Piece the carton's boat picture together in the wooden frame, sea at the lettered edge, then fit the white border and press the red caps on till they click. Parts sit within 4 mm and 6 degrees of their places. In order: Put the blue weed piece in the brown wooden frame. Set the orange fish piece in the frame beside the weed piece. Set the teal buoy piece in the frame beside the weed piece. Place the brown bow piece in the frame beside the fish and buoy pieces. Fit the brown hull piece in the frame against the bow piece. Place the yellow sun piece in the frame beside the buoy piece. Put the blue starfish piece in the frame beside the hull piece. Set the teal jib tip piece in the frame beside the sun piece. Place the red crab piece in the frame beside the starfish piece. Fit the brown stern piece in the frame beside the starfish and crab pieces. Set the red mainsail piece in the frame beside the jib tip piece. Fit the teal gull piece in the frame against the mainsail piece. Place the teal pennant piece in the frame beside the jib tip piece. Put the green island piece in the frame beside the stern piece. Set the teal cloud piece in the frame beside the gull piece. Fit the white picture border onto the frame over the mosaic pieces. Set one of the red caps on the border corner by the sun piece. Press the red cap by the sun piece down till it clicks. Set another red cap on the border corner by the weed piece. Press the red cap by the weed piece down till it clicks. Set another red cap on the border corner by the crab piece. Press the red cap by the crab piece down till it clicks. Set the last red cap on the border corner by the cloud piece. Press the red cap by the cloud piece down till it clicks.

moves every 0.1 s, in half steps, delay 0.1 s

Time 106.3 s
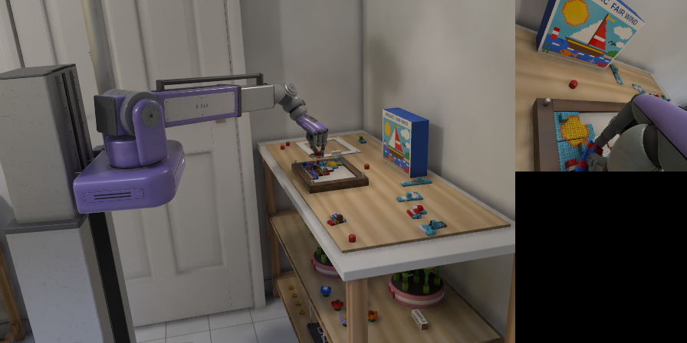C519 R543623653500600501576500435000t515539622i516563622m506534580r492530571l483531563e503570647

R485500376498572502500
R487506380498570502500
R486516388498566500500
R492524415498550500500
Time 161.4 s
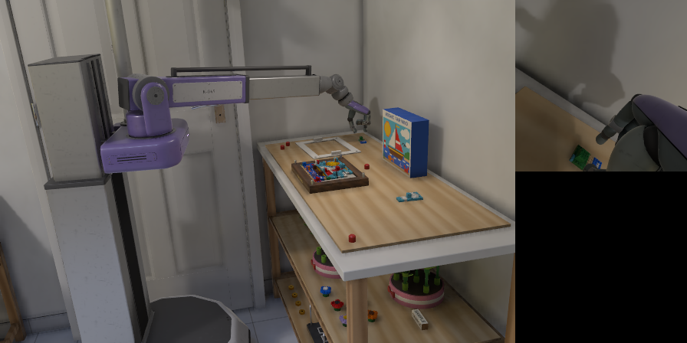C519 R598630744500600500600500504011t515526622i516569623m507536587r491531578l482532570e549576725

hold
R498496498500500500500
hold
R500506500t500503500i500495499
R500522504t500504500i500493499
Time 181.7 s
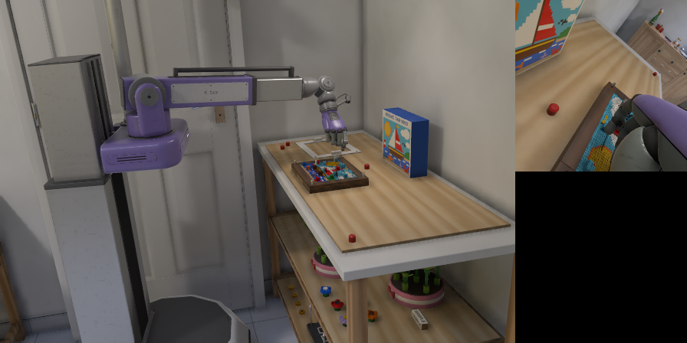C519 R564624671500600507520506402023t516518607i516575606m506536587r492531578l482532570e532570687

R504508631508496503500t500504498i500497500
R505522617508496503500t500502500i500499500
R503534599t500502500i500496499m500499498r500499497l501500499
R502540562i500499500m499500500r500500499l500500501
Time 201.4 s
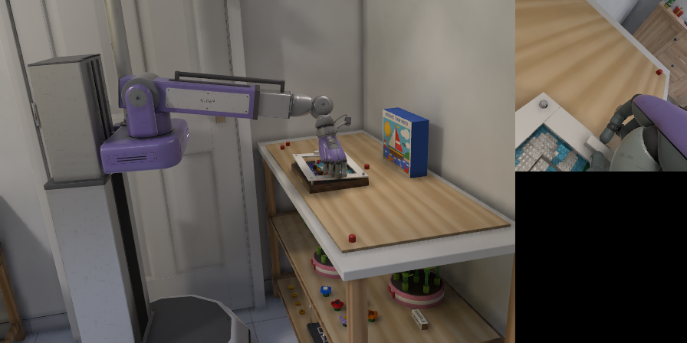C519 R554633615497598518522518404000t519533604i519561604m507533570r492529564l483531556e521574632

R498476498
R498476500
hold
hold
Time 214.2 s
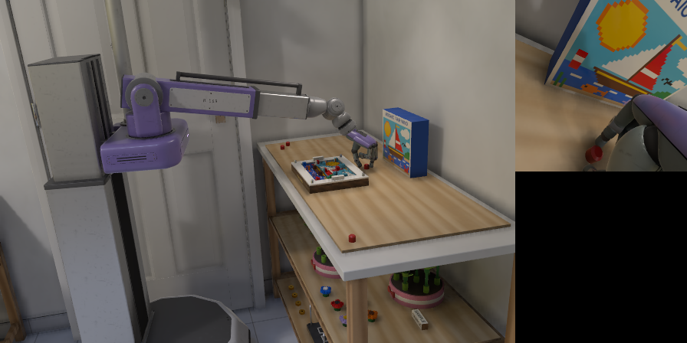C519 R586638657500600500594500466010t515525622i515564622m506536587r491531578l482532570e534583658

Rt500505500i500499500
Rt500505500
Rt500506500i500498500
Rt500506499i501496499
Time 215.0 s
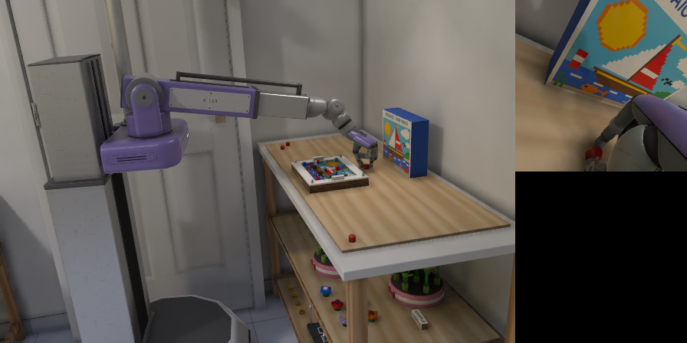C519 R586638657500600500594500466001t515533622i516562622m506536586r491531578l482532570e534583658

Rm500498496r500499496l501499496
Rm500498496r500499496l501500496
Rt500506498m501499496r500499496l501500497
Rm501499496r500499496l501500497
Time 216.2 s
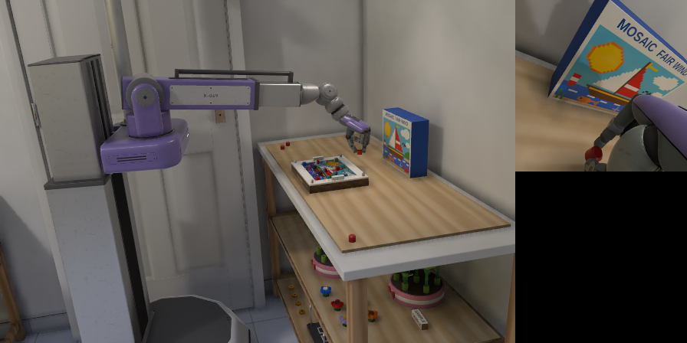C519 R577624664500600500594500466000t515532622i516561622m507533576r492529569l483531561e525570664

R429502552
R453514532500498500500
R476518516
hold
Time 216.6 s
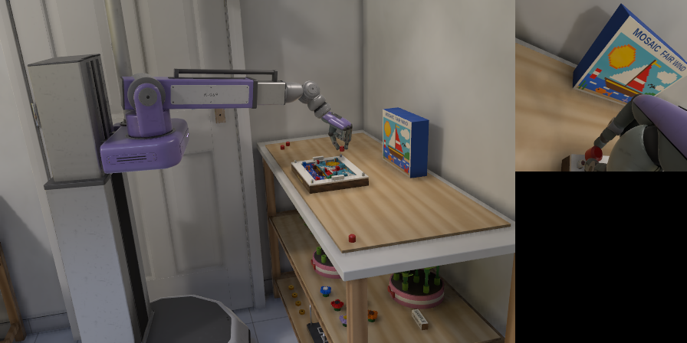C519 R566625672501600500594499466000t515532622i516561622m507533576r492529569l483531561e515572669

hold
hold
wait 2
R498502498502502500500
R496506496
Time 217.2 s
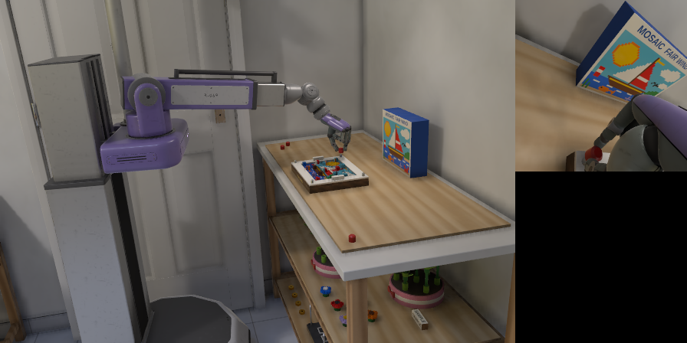C519 R566626672500600500594500466000t515532622i516561622m507533576r492529569l483531561e515572670

R498510496t501507498i500496499r500500498
R498510498
R498510500
R498508498
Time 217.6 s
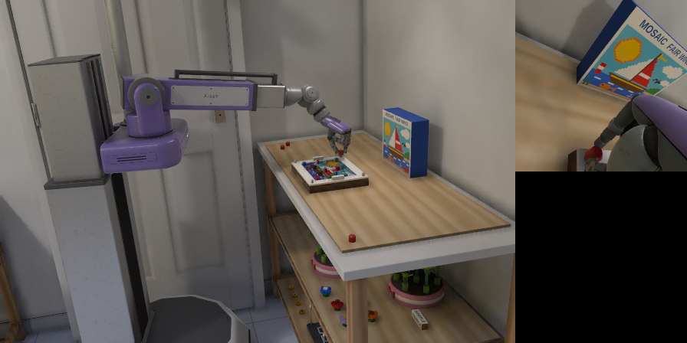C519 R566628672500600501594500466000t515532622i516561622m507533576r492529569l483531561e515574669

hold
hold
hold
Rt500503499i500498499r500500499
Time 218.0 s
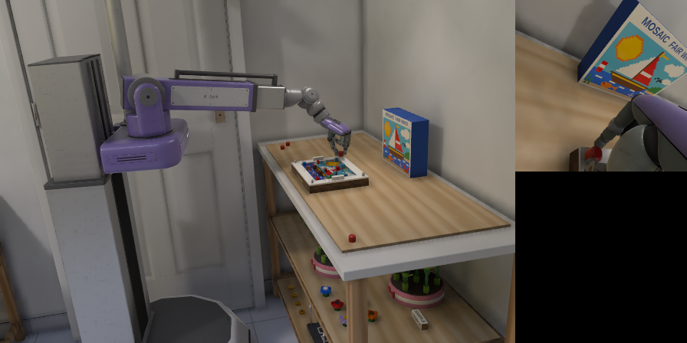C519 R566629672500600501594500466000t515532622i516561622m507533576r492529569l483531561e515575669

Rt499500500i500499500r500500501l500500501
Rt500499500i500501500r499500500l499500500
Rr500500499l500500499
Rt500499500i500501500r500500499l501500500
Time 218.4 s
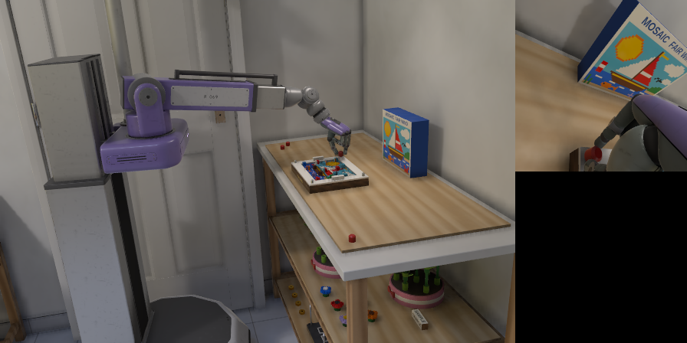C519 R566629672500600501594500466002t515531622i516563622m507533576r492529569l482531561e515575669

Rt500499500i500501500l501500500
Rt500495500i499505501m500500501r500500501l500500501
Rt500492500i499508501m500501504r500501503l500501504
Rt500494500i499508501m500500506r500502505l500501505
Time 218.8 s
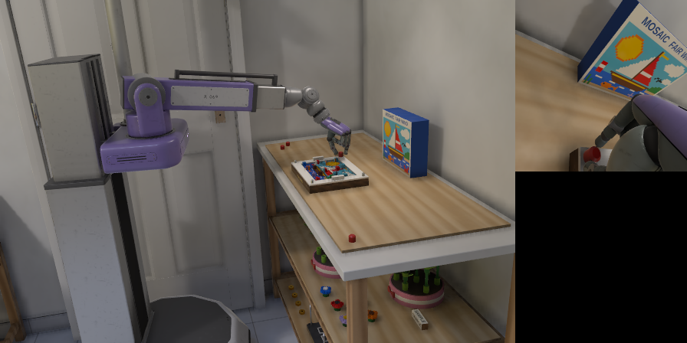C519 R566629672500600501594500466006t515528622i515566623m507533577r492529570l482531561e515575669

Rm500501506r499502505l500501505
Ri500502500m499501505l500501504
Rr500501503
Rm500501502r500500502l500501502
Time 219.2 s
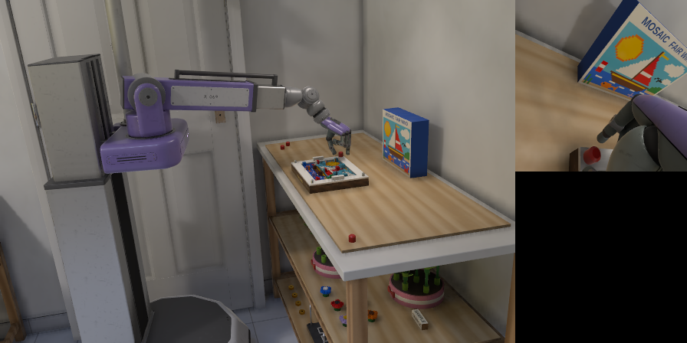C519 R566629672500600501594500466014t515523622i515572623m506534584r491531576l482532567e515575669

Rm500501502l500501502
Rm500502502r500500501l500500503
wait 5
R498486500
R500476498
R504474496
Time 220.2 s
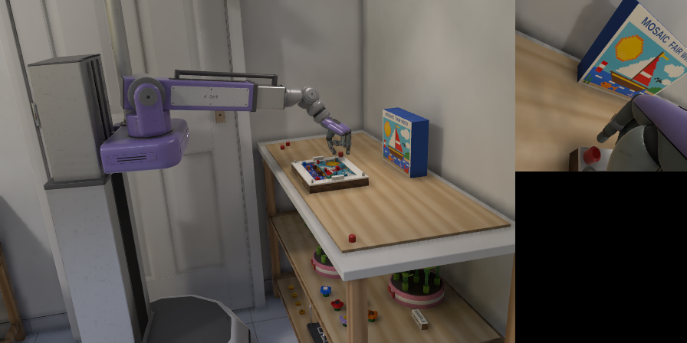C519 R566629672500600501594500466016t515523622i515572623m506537587r491532578l482532570e515574669

R513480491
R525488486
R534498481
R526508484
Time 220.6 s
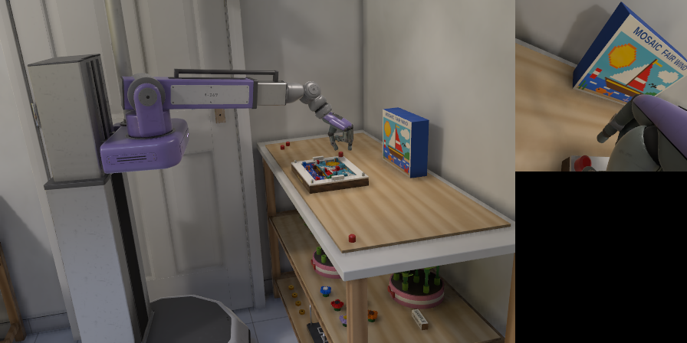C519 R569625671500600500594500466016t515523622i515572623m506537587r491532578l482532570e518571668

R511516493
R500520498
R498522500
R498522498
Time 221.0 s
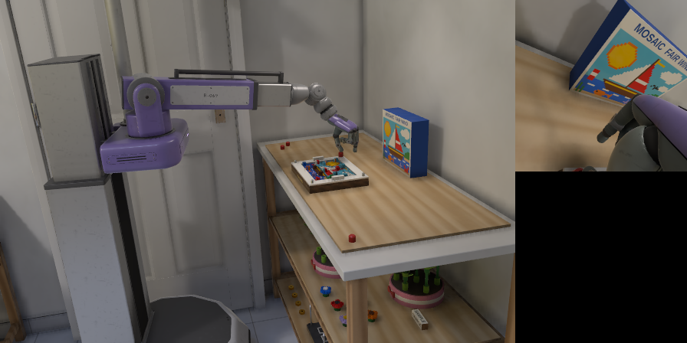C519 R572626669500600501594500466015t515524622i515572623m506537587r491532578l482532570e521573667

R500520498
Rt500498502
hold
Rt500497502
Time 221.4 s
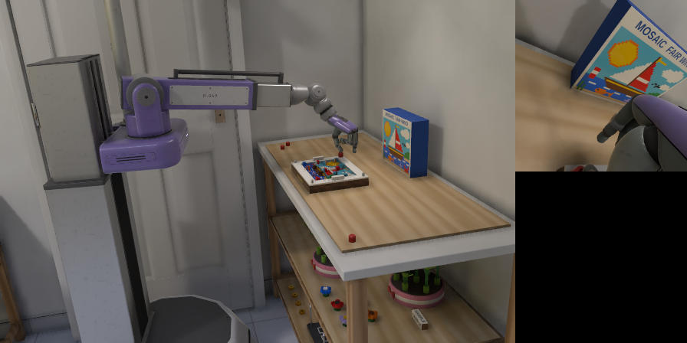C519 R572627669499600502594501466015t515525621i515572623m506537587r491532578l482532570e521573667

R502512498
R502498498t500496503
R493486513496492498500
R474476538498478498500
R453474568498460498500t500499500
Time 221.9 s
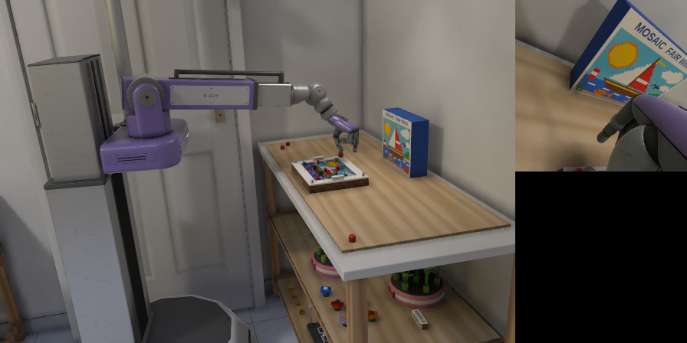C519 R571626671499600500595501469018t515521623i515572623m506537587r491532578l482532570e519571668

R437482589500448498500t500502499
R430492604500440498500
R428496608502438500500
R427498610502436500500
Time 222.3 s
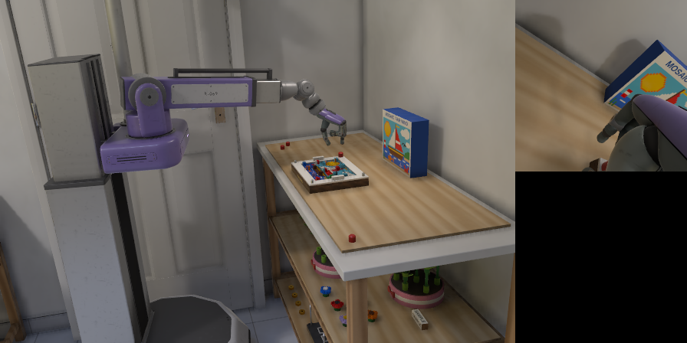C519 R559623689500600499600500504017t515523623i515572623m506537587r491532578l482532570e507569675

R428498608502438500500
R428498608502438500500
R428498608502438502500
R428498608502436502500
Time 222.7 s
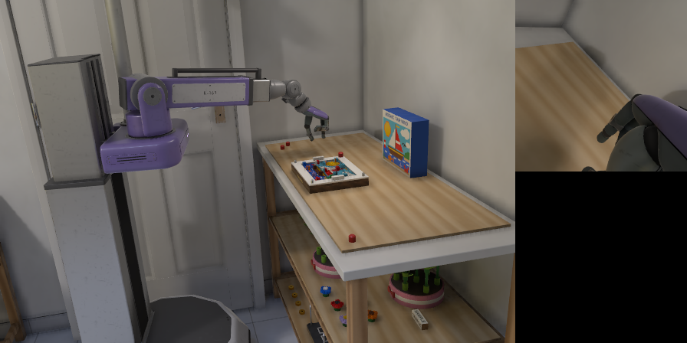C519 R546623711501600499590500545016t515523623i515572623m506537587r491532578l482532570e500569684

R428498608502436502500
R428500608502436502500
R427502610502436502500
R432512602502442502500
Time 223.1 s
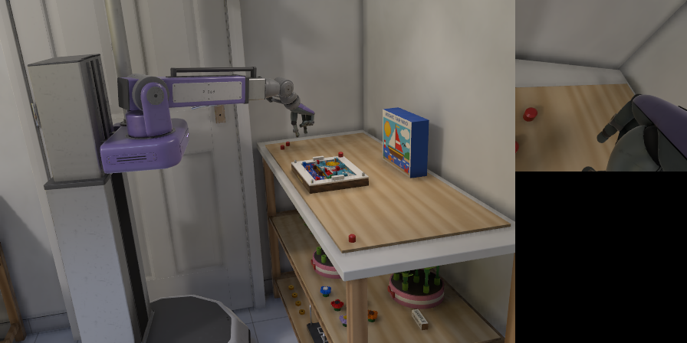C519 R533623730500600499567501574016t515523623i515572623m506537587r491532578l482532570e497569693

R439528589504448502500
R458538562504462502500
R477538534502478502500
R491526513
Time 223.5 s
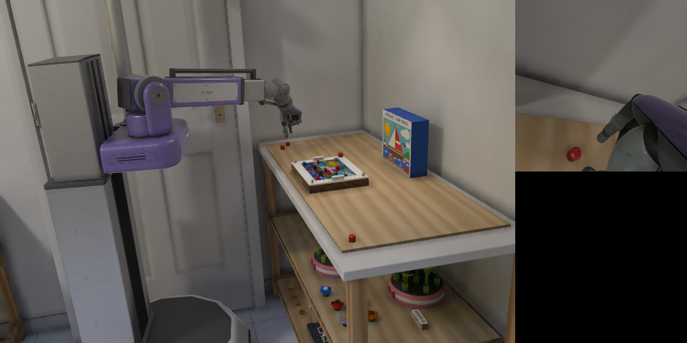C519 R522629748500600500536500593016t515523623i515572623m506537587r491532578l482532570e496575705

R496514502502498500500
hold
R500498498
hold
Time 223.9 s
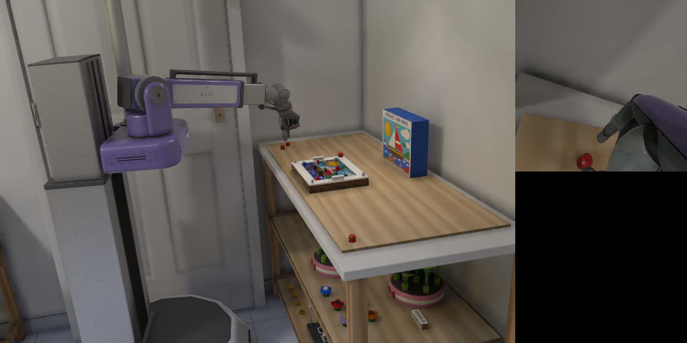C519 R521632749500600500534500594016t515523623i515572623m506537587r491532578l482532570e496577705

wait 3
R500498498
hold
hold
R500514496t500505500i500495500
R501530492t500506500i500493500
R501532494t500506499i501494499
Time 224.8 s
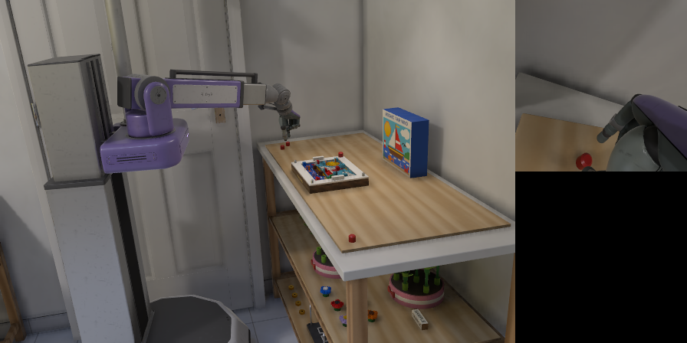C519 R521632749500600500534500594015t515524623i515571623m506537587r491532578l482532570e496577705

R500524496t500506499i501495499
R500512498t500505500
Ri500501500
R498500498t500504500
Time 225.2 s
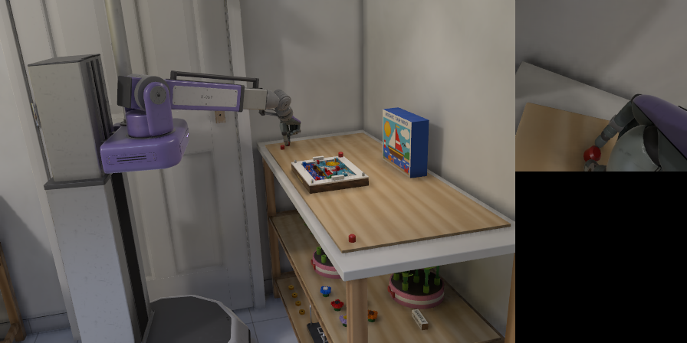C519 R522638748500600500534500594003t515532622i516564622m506537587r491532578l482532570e497582705

Rt500505500
Rt500505500i500502501
Rt500501499i500504500
Rt500504498i500497500m500499497r500499497l501500498
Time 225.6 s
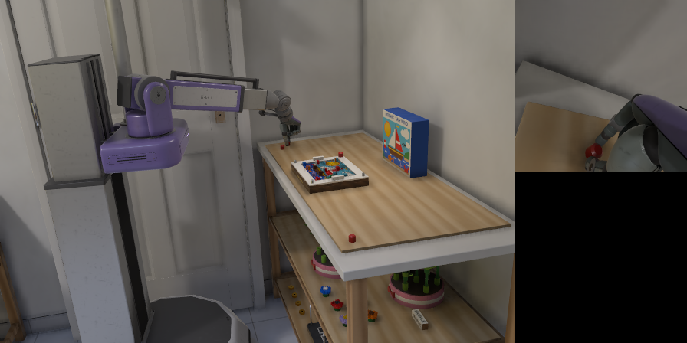C519 R521638748500600500534500594001t515535622i516567623m506537587r491532578l482532570e497582705

Rt500506497i500495499m500498496r500499496l501499496
Rt500506498i500494499m500498496r500499496
Rm500498496r500499496l501499496
Rm500498496r500499496l501500497
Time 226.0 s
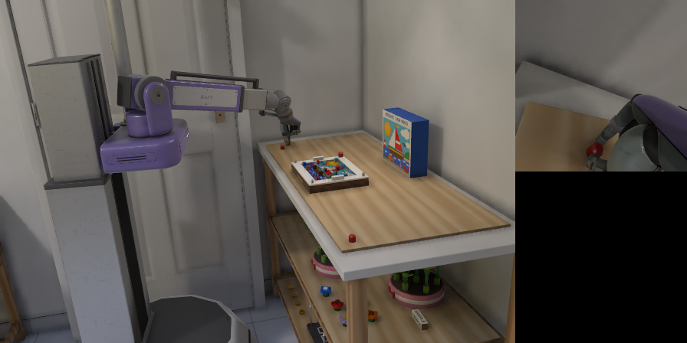C519 R521638748500600500534500594000t515538621i515567623m506535583r492531575l482531566e497582705

Rm500499496r500499496l501500497
Rm500499496r500499496l501500498
R500490498
R500476498m500500497r500500497l501500499
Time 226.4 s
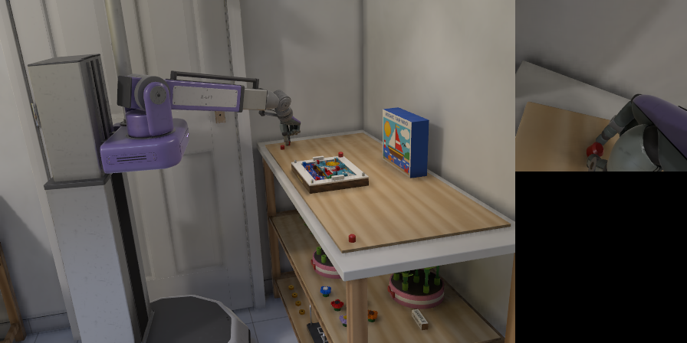C519 R521638748500600500534500594000t515538621i515567623m506533579r492529571l483531563e497582705

R499454488500498500500
R499430468500494500500
R502426436500488500500
R505444400500482500500
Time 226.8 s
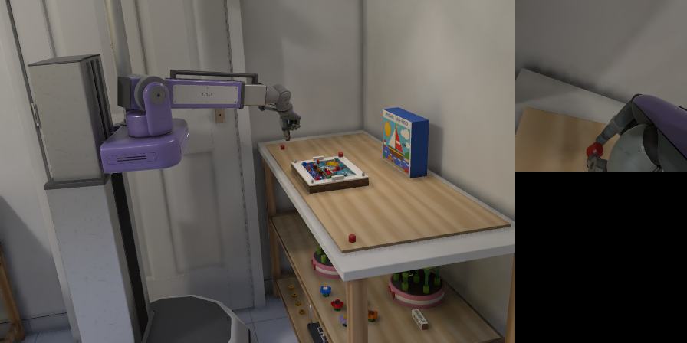C519 R522630746500600500533500594000t515538621i515567623m506534576r492529569l483531561e497576703

R506470376500478500500
R505488364500476500500
R505498362498476500500
R507500362498476502500
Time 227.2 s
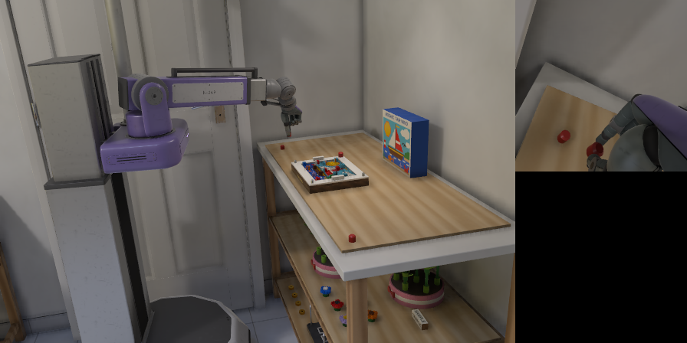C519 R522622725500600501520499598000t515538621i515567623m506534576r492529569l483531561e499569683

R507500362498476502500
R507500364498476502500
R505500362498474500500
R505502360498474500500
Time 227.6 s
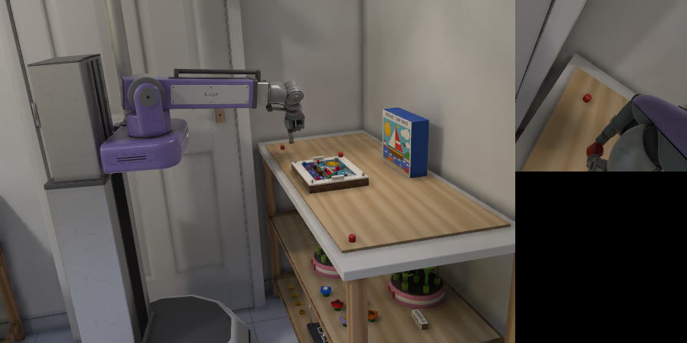C519 R523622698500600501504499600000t515538621i515567623m506534576r492529569l483531561e502569662

R505504366498476500500
R505506378498478502500
R505510402498482502500
R504518436498488502500
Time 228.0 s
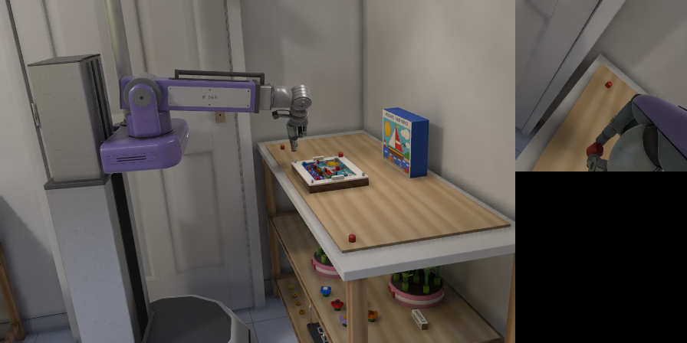C519 R524623670500600501486499599000t515538621i515567623m506534576r492529569l483531561e507570639

R501518466
hold
hold
hold
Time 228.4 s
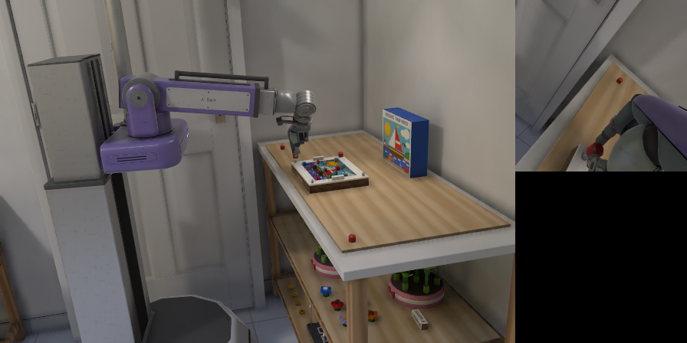C519 R525626664500600500482500598000t515538621i515567623m506534576r492529569l483531561e508572636

R498504498
R496508498
R496510498
R498508498
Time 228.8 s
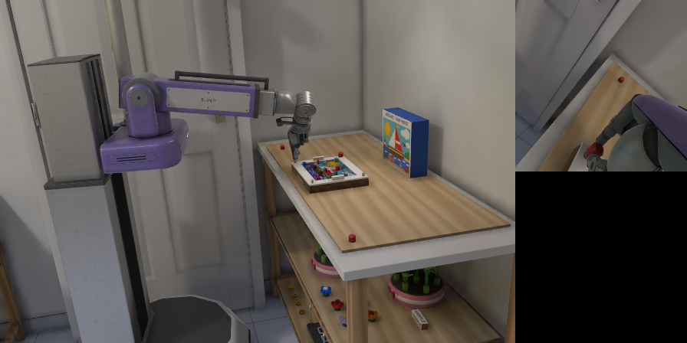C519 R524627664500600500482500598000t515538621i515567623m506534576r492529569l483531561e508572636

R500510498
R500508498500500498500
R498506498
hold
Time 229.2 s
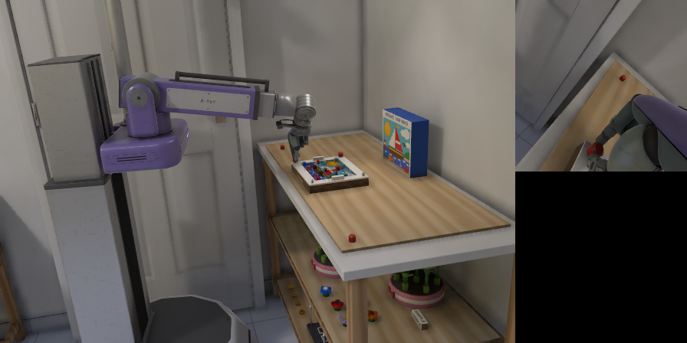C519 R524629664500600500482500598000t515538621i515567623m506534576r492529569l483531561e508574636

hold
hold
Rt500502500i500497500
R500498498t501500500i500499500r501500500l501500500
Rt500499500i500501500r500499500l501500500
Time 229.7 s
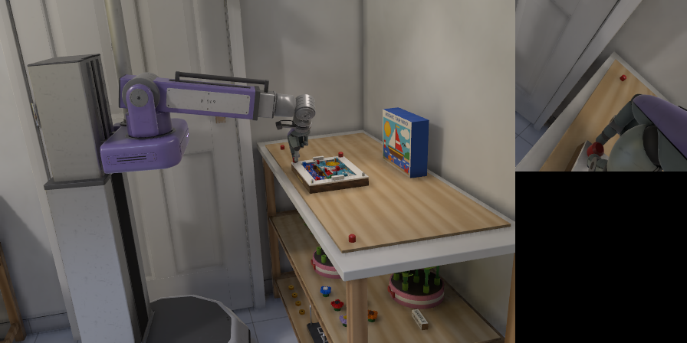C519 R524629664500600500482500598000t515538621i515567623m506534576r492529569l483531561e508574636

Rr499500500l499500500
Rt500499500i500501500r499500500l499500500
Rt500498500i500501500
Rt500495500i500505500m500500501l501500501
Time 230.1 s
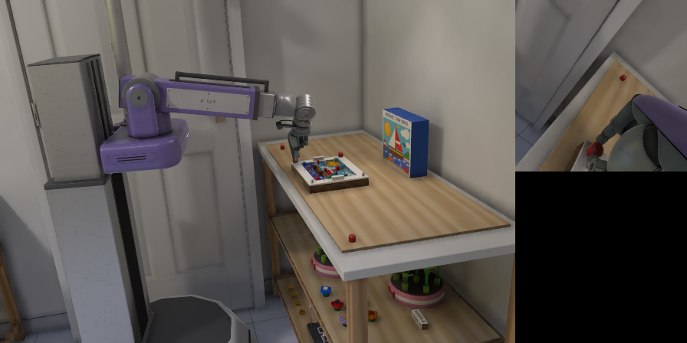C519 R524629664500600500482500598000t515536621i515569623m507534576r492529570l482531561e508574636

Rt500489500i500507500m500500505r500501503l500501502
Rt500489500i500505500m500502507r500500504l500502504
Ri500502500m500502507r500500505l500501505
Ri500499500r500501505l500501506
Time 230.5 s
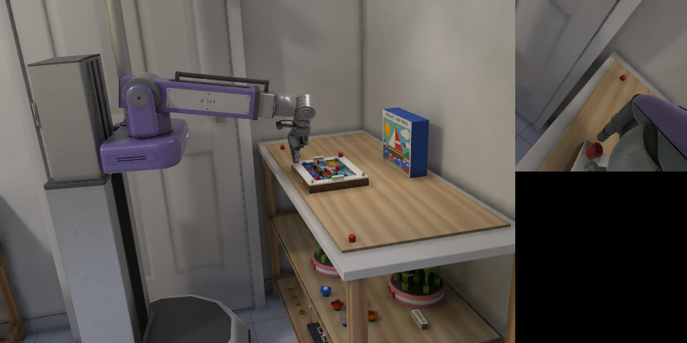C519 R524629664500600500482500598014t515525621i515575623m507535581r492529573l482532564e508574636

Ri500498500m500501503l500500505
Ri500498500m500501503l500500504
Rr499501501
Ri500499500
hold
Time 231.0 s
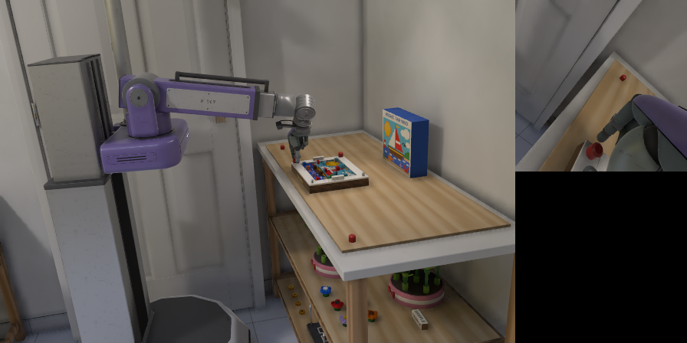C519 R524629664500600500482500598015t515524621i515572623m507536587r491531579l482532570e508574636

Rl500501501
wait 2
R498488500
R498478500
R497476506
R499484516
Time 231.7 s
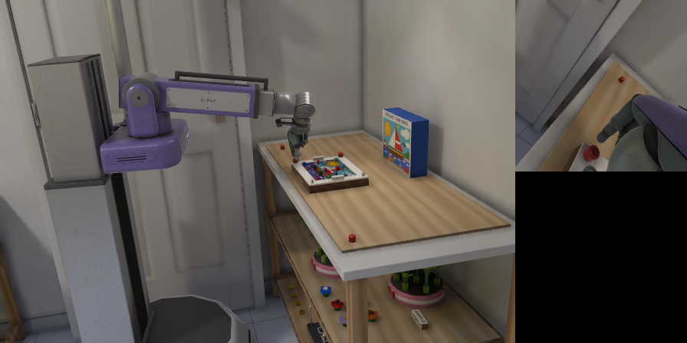C519 R524627664500600500482500598015t515524621i515572623m507536587r491532579l482532570e508573636

R497492534
R498498546
R497506534
R499516516
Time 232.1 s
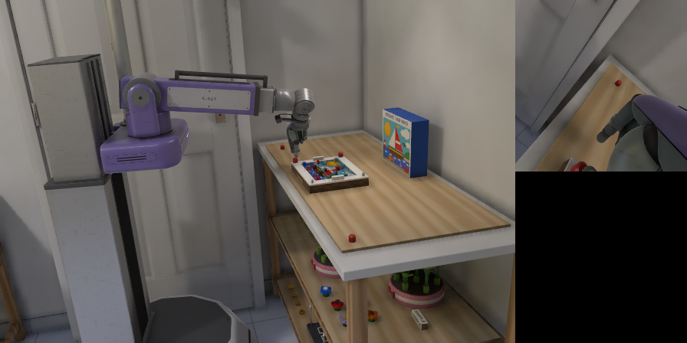C519 R524625671500600500482501598015t515524621i515572623m507536587r491532579l482532570e508571640

R498522500
R500524498t500499501
R500522498t500498502
R500520500502500502500t501497503
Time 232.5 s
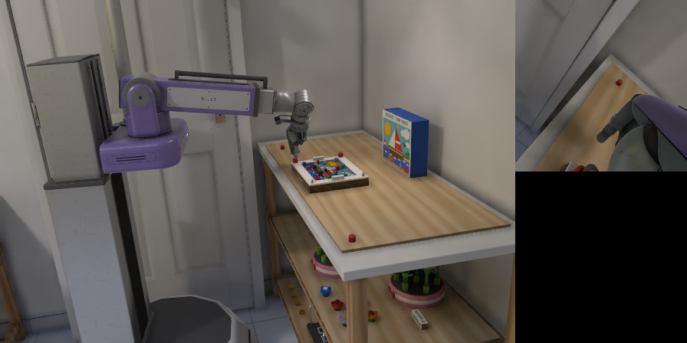C519 R524627671501600499482501598013t515526620i515572623m507536587r491532579l482532570e508573642

R500520500t501496503
hold
Rt501495504
R500514500
R500502500t502494504
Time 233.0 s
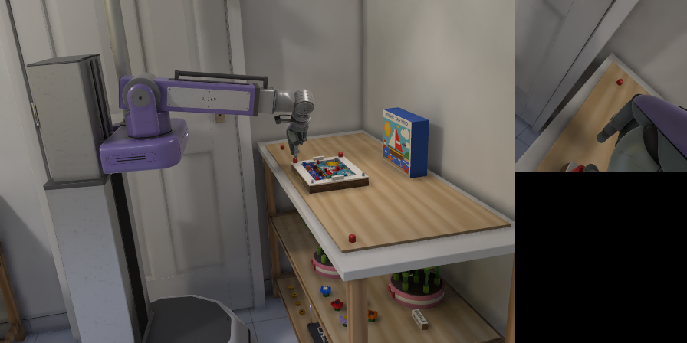C519 R524627671500600498482502598013t514526621i515572623m507536587r491532579l482532570e508572643

R499490514t502493504
R494478538
R489474571t501496501
R485480599t500502498
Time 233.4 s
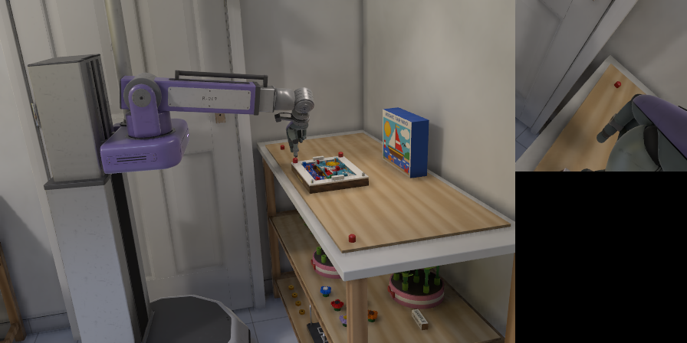C519 R523624677500600499482501598020t516519625i515572623m507536587r491532579l482532570e507570648

R483492619t499504497
R480498625
R480498627
R480498625
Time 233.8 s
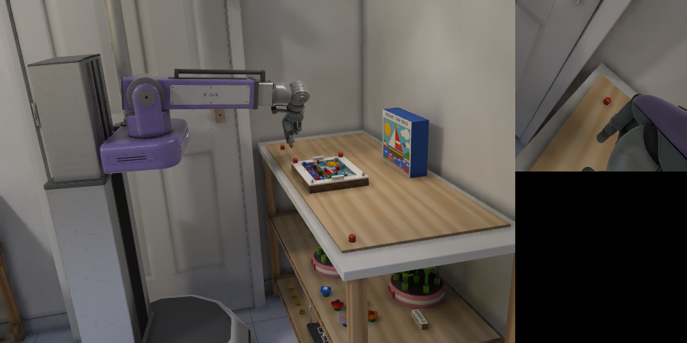C519 R520623700499600499482501598016t515523622i515572623m507536587r491532579l482532570e505569668

R482500625
R482504625
R483514615
R485528599
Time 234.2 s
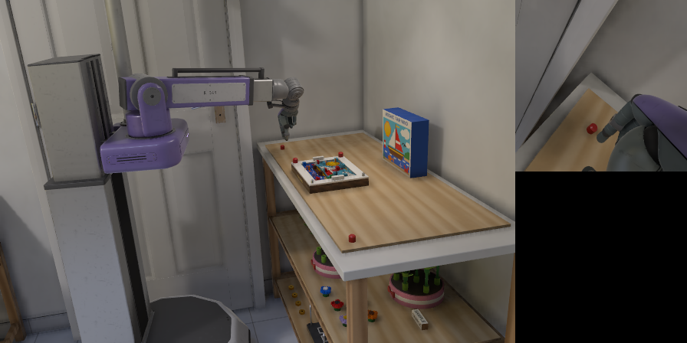C519 R517623721499600499482501598016t515523622i515572623m507536587r491532579l482532570e504569683

R489538569
R492536537
R497526514
hold
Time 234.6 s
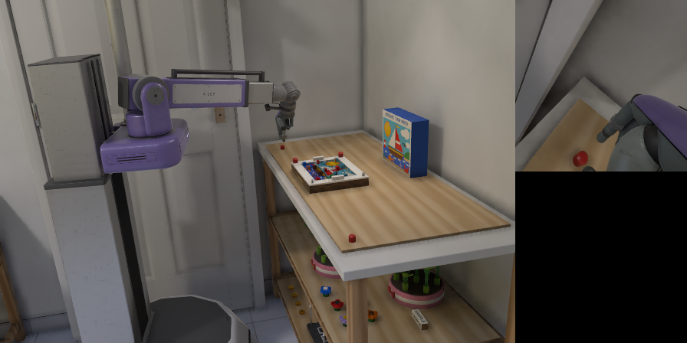C519 R515630737499600499482501598016t515523622i515572623m507536587r491532579l482532570e504575696

hold
hold
R500514496t500501500i500496500
R499530494t500504500i500493499
